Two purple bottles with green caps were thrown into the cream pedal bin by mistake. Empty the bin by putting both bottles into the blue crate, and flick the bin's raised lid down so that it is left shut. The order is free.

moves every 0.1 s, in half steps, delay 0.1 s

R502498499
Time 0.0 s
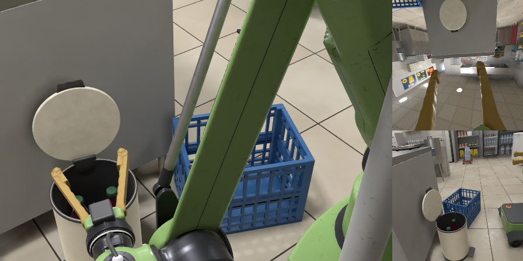C540 R456658415468507595406511468096e535544376

R500504498
R500516498e488522507
R500526498e491532510
R502524499e493532511
R500512498e490518508
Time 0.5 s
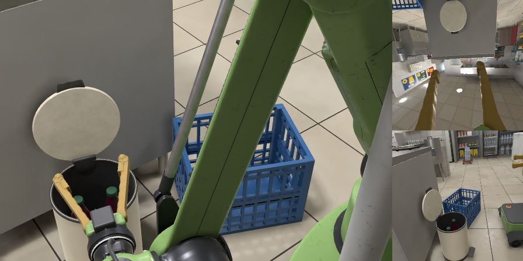C540 R456663415468507595406511468096e535547376

hold
hold
hold
hold
R501510515496506507500
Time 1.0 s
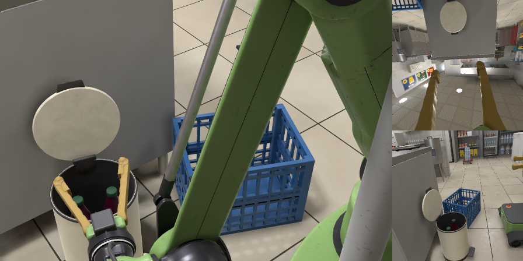C540 R456664415468507595406511468096e535549376

R501522531490514514500
R501532546487520519500
R502536550486524523500
R499542553484526525500
R499542553484526525500
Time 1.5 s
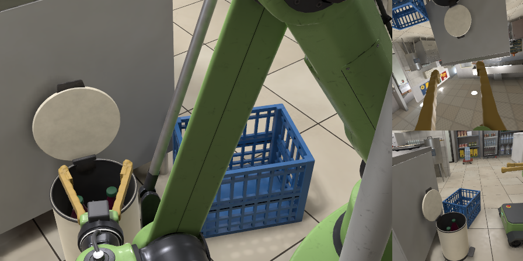C540 R456672426482513598402492483096e529552379

R501540554484526523500
R501540554484526523500
R501540554484524525500
R500540551484524525500
R500540551484524525500
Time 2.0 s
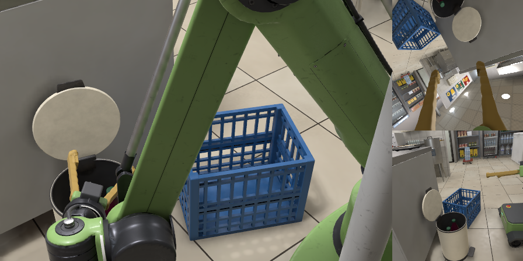C540 R455683441501526597405469509096e520556387

R499540553484526525500
R500540551484524525500
R500542551484524525500
R499542553484524525500
R497540553484524525462
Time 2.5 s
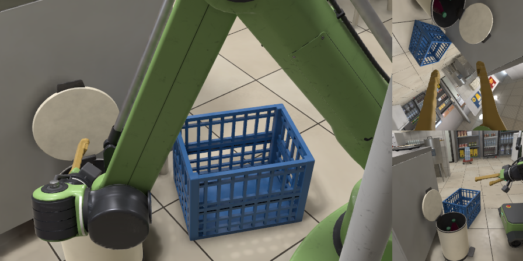C540 R455695456516542589420453537096e516559398

R500540551484524525500
R500540551484524525500
R498540551484524525500
R498540551484524525500
R498540551484524525500
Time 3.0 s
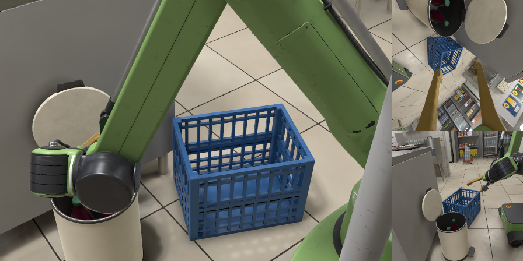C540 R454707471524560577444444561078e514560410

R498542551483524527500
R496544550483524527500
R494542548484524525500
R494544548484524525500
R497546547484524525500
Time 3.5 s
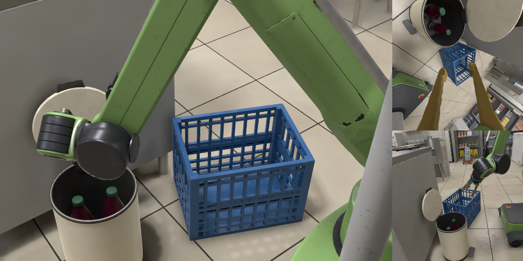C540 R452719485524576560474446580058e513563423

R495548546484524525500
R493548544485526525500
R494548542485526527500
R494550540484524525500
R492552539484524525500
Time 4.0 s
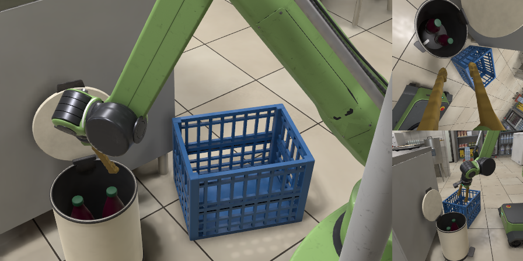C540 R451733497517589542506456590058e512567437

R491554537485524525500
R492554533485524525500
R490556533483524527500
R491558529483524527500
R490560524484524525500
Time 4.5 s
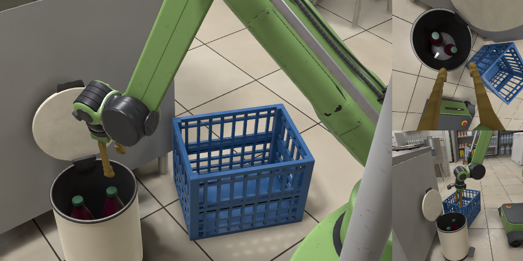C540 R448749507503597525535475590058e511575451

R489560520484526525500
R489560518484524525500
R491550512487520519500
R492536506492514515500
R496518501496508509500
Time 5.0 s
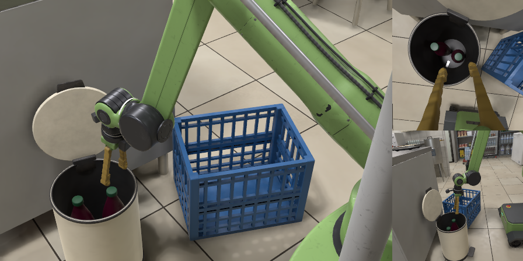C540 R445765512487598513557497582058e508587464

R498508500
hold
hold
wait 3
R502496499
hold
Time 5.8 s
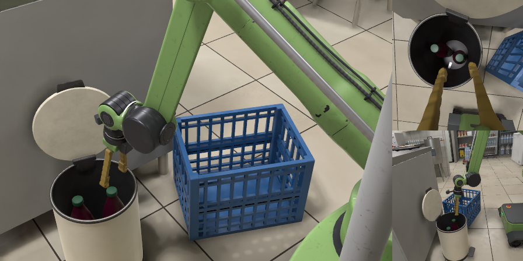C540 R445767512485598512558499581058e508590466

hold
R500498500
hold
R500500500
R497510503
R494526509
R492544517500502502500
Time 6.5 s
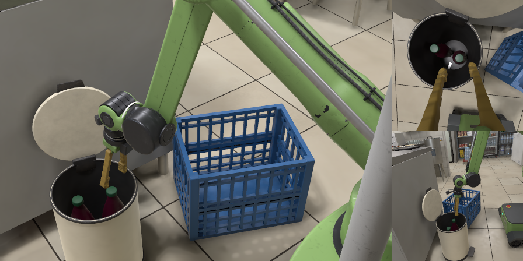C540 R444768513485598512558499581058e508590466

R489558520
R487566519
R488566516
R491556512500502500500
R492546508500502500490
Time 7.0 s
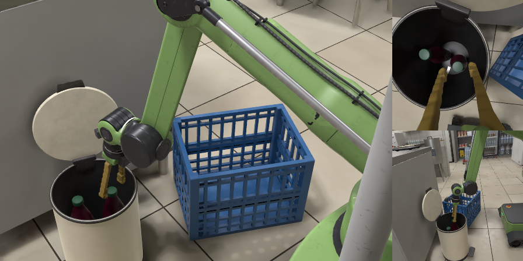C540 R441785518484598511559500581058e502605472

R493536504
R496528501
R498514500
hold
hold
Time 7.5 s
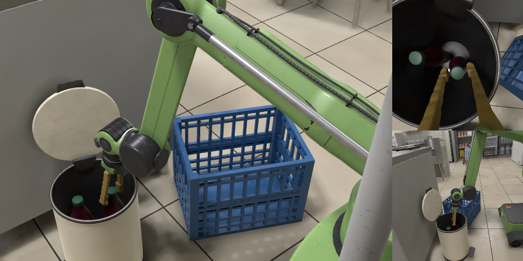C540 R440793519484598511560500580048e499614474

R500498500500500500460
R500498500500500500460
R500498500500500500460
R500496500500500500464
hold
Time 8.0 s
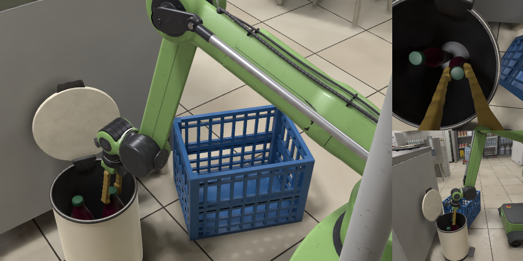C540 R440793519485598511560500580031e499615475

hold
hold
hold
hold
hold
hold
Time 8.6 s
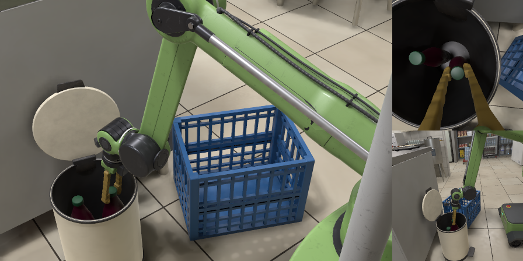C540 R440793519485598511560500580031e499615475

hold
hold
hold
R500478500
R500458500
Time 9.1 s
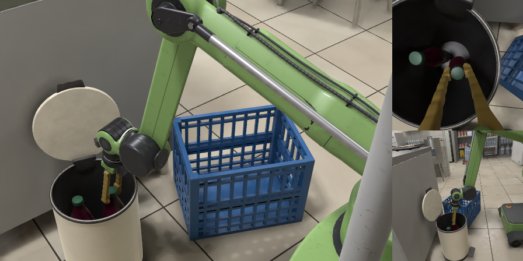C540 R440793519485598511560500580031e499615475

R502432499
R500406498
R502388499
R502382499
R500382500
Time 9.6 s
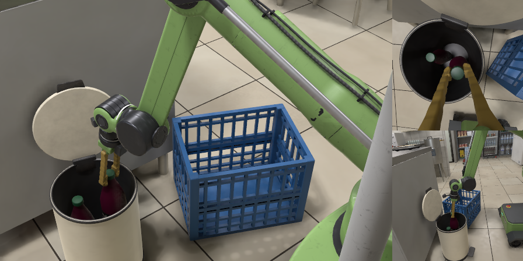C540 R440772519485598511560500580029e505598470

R500382500
R500382498
R500382498
R500382498
R502382499
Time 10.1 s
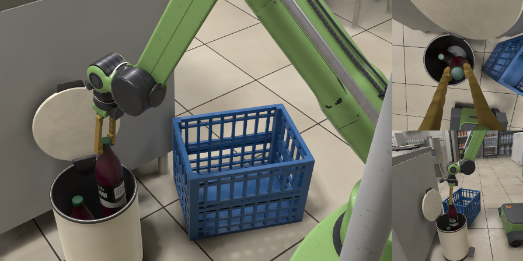C540 R440741519485598511560500580029e517575461

R502382499
R503386503502502500500
R516392510502504500500
R533402518502504500500
R553422534500506500500
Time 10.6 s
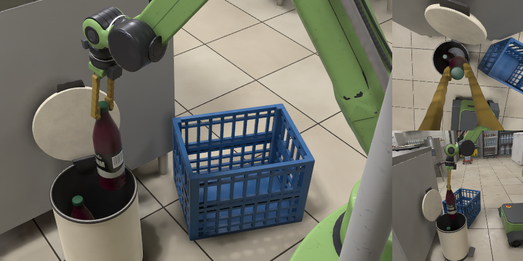C540 R442712520485598512561500579029e533557450

R569440546500508500500
R585462556502510500500
R593478558502512500500
R594488561500514500500
R594492561500516498500
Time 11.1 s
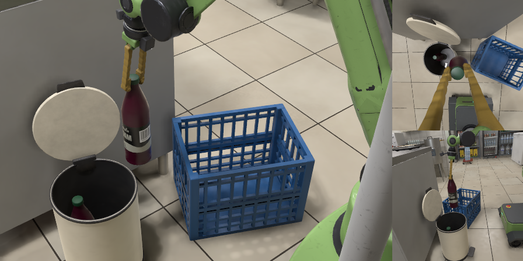C540 R463702535485598512568501573029e547549449

R594494561502516499500
R595494559502516499500
R594492561500516500500
R594492561500516500500
R594492561500518498500
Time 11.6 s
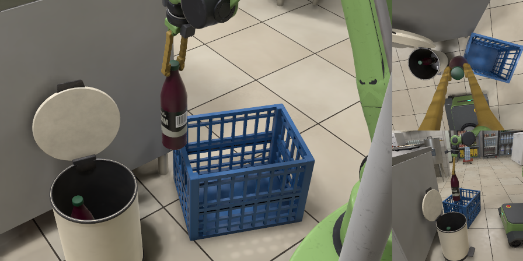C540 R488702552487598514578501562029e557548455

R594492561502518499500
R594492562500518498500
R594494561500518500500
R592500560500516500500
R594506561502516499500
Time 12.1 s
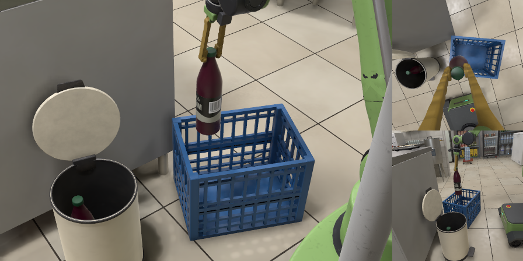C540 R513703569490598516587501549029e565549462

R589520557502516499500
R583534554500516500500
R575554547500514500500
R564570541500512498500
R545584528500512498500
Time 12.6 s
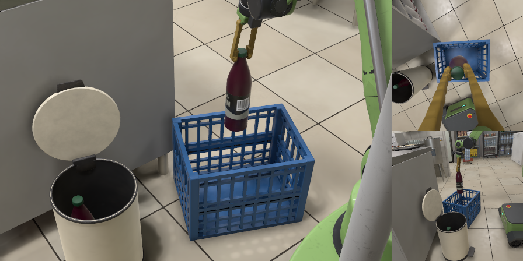C540 R536715585493598518593500536029e572556475

R529594517500510500500
R515598508500508500500
R506600501498508500500
R500602498
R500600498500502500500
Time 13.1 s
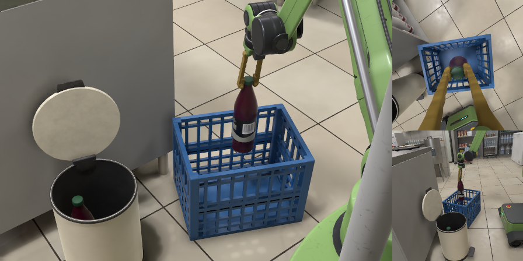C540 R541744589495598518596500528029e569573494

R500600498
R500600498
R500600498
R500600498
R500594498
